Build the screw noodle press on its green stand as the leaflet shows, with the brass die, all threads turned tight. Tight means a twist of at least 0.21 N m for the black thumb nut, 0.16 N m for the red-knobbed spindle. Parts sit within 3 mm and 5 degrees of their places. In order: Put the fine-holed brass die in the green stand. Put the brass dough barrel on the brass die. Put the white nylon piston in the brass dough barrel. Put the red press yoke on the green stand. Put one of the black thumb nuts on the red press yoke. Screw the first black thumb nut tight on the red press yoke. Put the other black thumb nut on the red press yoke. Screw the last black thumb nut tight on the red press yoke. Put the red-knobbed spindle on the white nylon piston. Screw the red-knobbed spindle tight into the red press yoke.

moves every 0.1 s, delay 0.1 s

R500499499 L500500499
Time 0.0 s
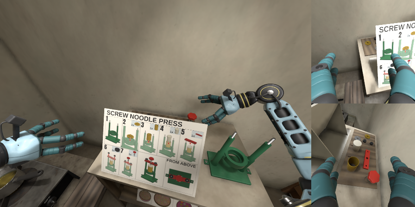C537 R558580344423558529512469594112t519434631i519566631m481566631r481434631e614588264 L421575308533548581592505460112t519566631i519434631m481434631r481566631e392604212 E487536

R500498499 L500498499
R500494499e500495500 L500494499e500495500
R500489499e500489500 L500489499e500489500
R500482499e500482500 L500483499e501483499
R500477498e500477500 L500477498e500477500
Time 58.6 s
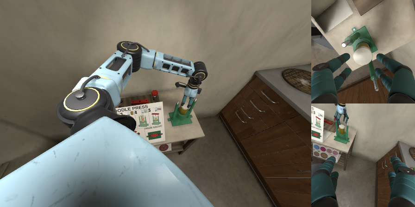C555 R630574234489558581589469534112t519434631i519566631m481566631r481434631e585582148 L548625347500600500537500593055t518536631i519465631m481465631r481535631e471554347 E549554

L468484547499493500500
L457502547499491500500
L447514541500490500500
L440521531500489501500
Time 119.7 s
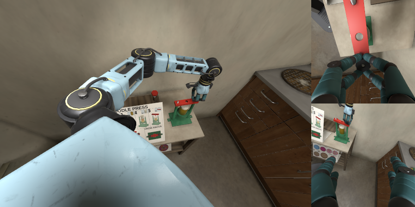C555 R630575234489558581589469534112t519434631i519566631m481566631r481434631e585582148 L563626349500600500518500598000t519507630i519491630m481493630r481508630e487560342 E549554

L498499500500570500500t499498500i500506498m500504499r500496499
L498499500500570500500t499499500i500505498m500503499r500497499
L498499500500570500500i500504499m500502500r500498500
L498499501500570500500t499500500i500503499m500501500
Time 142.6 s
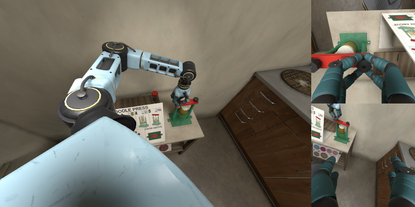C555 R630576234489558581589469534112t519434631i519566631m481566631r481434631e585583147 L535627344500600500401500487012t519515631i519487630m481488630r481515630e460557347 E549554

Lt500506500i500492500
Li500497500m500497500r500502500
Lt500499500
hold
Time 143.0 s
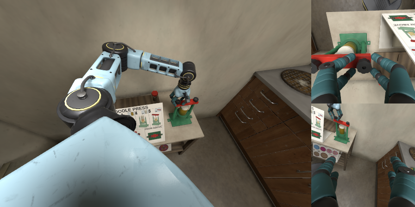C555 R630576234489558581589469534112t519434631i519566631m481566631r481434631e585583148 L535627344500600500401500487031t519523631i519476631m481477631r481523631e460557347 E549554

Li500501500
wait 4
L498500500
hold
hold
hold
L498500500500478500500
L498500500500456500500
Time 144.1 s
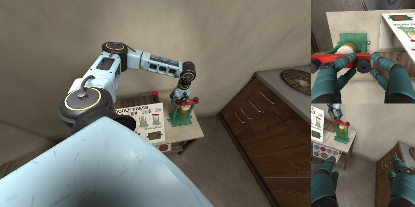C555 R630576234489558581589469534112t519434631i519566631m481566631r481434631e585583148 L535627344499600500402500482030t519523631i519477631m481477631r481523631e460557347 E549554

L498499500500438499500
L499499499500431499500
L499499499500429499500
L498500499500429500500
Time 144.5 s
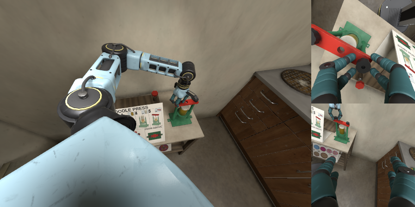C555 R630576234489558581589469534112t519434631i519566631m481566631r481434631e585583148 L535627344500600500438500421030t519523631i519477631m481477631r481523631e459558346 E549554

L498500500500429500500e501500500
L498500500500429500500
L499499500500429500500
L499499500500429500500
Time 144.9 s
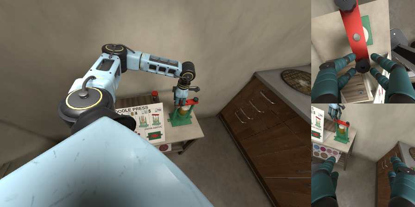C555 R630576234489558581589469534112t519434631i519566631m481566631r481434631e585583148 L534627344500600500514500401030t519523631i519477631m481477631r481523631e459558346 E549554

L499499500500429500500
L498500499500429500500
L498500499501429500500
L498500499501429500500e500500500
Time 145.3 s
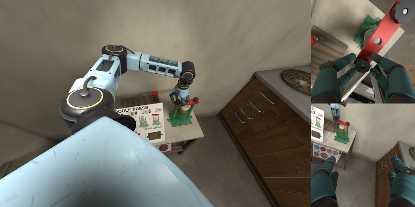C555 R630576234489558581589469534112t519434631i519566631m481566631r481434631e585583148 L534627344500600499581500441030t519523631i519477631m481477631r481523631e459559346 E549554

L499499500501428500500
L499499500500428500500
L499500500500429500500
L499500500500429500500
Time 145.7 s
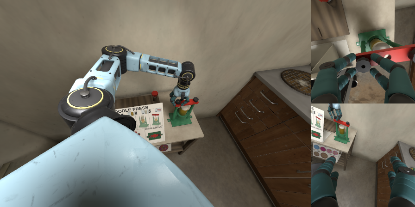C555 R630576234489558581589469534112t519434631i519566631m481566631r481434631e585583148 L534627344500600500598500518030t519523631i519477631m481477631r481523631e459560346 E549554

L499500499500429500500
L499499499500429500500
L499499499500429500500e500501500
L498500500500429500500
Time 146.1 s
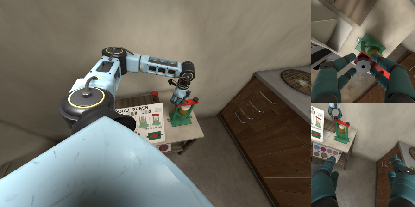C555 R630576234489558581589469534112t519434631i519566631m481566631r481434631e585583148 L534627344500600500555500584030t519523631i519477631m481477631r481523631e458561346 E549554

L498500500500429500500
L498500500500429500500
L499500500500428500500
L499499500500428500500e501501500
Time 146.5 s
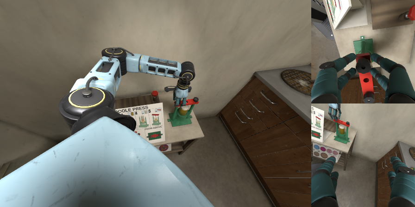C555 R630576234489558581589469534112t519434631i519566631m481566631r481434631e585583148 L534627344500600500478500597030t519523631i519477631m481477631r481523631e458562346 E549554

L499500499500429500500
L499499499500433500500
L499500499500451500500
hold
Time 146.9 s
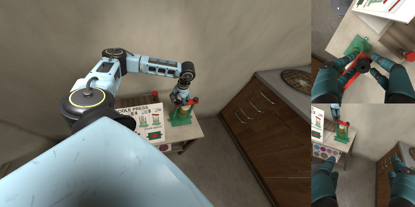C555 R630576234489558581589469534112t519434631i519566631m481566631r481434631e585583148 L534627344500600500417500556030t519523631i519477631m481477631r481523631e458562346 E549554

hold
hold
hold
hold
Lt500489500i500511500m500511500r500489500
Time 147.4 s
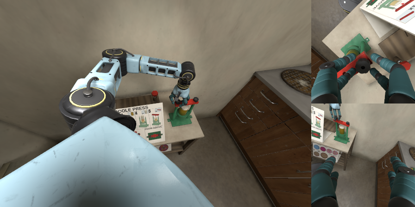C555 R630576234489558581589469534112t519434631i519566631m481566631r481434631e585583148 L534627344500600500413500549030t519523631i519477631m481477631r481523631e458562346 E549554

L498499500500501500500t500494499i500508498m500508498r500491498
Lt500496500i500503500m500503500r500496500
L499499500500502500500t500496500i500504500m500504500r500496500
Li500503501m500503501
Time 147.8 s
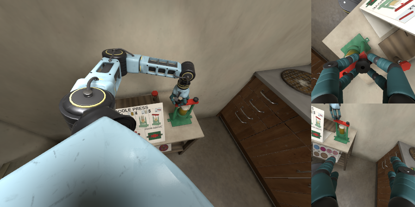C555 R630576234489558581589469534112t519434631i519566631m481566631r481434631e585583148 L534627344500600500413500549016t519516631i519484630m481483630r481516630e458562346 E549554

L499500500500506500500r500496500
L499500499500523500500t500496498i500506497m500507497r500493497
L499500499500544500500t500489495i500517492m500517492r500483492
L498500499500560500500t500487494i500519491m500519491r500481491
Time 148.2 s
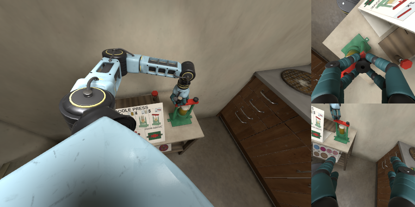C555 R630576234489558581589469534112t519434631i519566631m481566631r481434631e585583148 L534627344500600500421500561006t519511630i519489630m481488630r481511630e458562346 E549554

L498499499500568499500t500494498i500509497m500510496r500490496
L498498499500570499500r500492497e500494501
L498498499500571500500t499498500i500506498m500506498
L498499499500571500500i500505498m500506498r500493498
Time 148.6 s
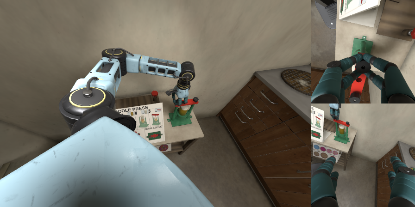C555 R630576234489558581589470534112t519434631i519566631m481566631r481434631e584583147 L534627344500600500484500599000t519507629i519492629m481491629r481509629e458561346 E549554

L498499500500571500500t499499500i500504499m500504499r500494499
L498499499500571500500i500503499m500503499r500496499
L498499499500571500500t500501500i500501500m500502500r500497499
L498499499500571500500m500501500r500498499
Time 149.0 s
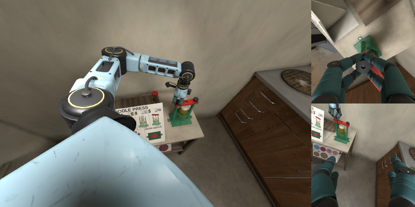C555 R630576234489558581589469534112t519434631i519566631m481566631r481434631e584583147 L534627344500600500560500580001t519508630i519491630m481490630r481510630e458560346 E549554

L498499499500571500500t500501500i500499500m500501500r500499499
L498499500500571499500t499501501m500499500r500499500e501494501
L499499500500571499500t499502501i500498501r500499500
L499499499500571499500r500499500
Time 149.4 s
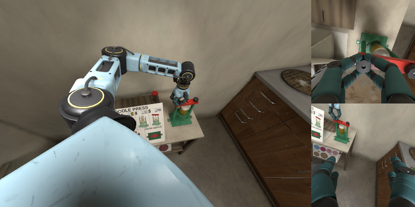C555 R630576234489558581589469534112t519434631i519566631m481566631r481434631e585583147 L534627344500600500599500513003t519509630i519491630m481490630r481511631e458559346 E549554

L499499499500571500500
L499500499500571500500m500499500
L499500499500571500500
L498500499500571500500i500499500
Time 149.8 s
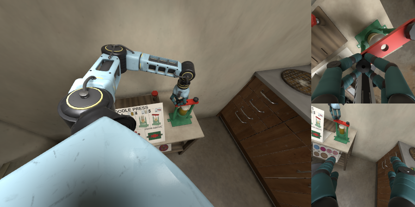C555 R630576234489558581589469534112t519434631i519566631m481566631r481434631e585583147 L534627344500600500578500438004t519510630i519490631m481489630r481511631e459559346 E549554

L498500499500571500500r500501500
L498499499500571500500
L498499499500571500500e502495501
L498499499500571500500
